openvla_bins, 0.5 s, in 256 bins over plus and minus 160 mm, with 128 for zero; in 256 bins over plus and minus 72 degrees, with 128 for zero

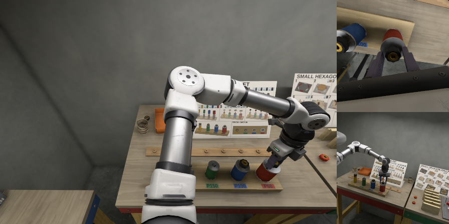R 393 189 545, 0 80 60, 92 -24 31, 42. Base. Head 0 41. Camera 632, 0 -75 -66

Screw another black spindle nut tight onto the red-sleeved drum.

128 128 129 133 117 120 97 128 128 128 128 128
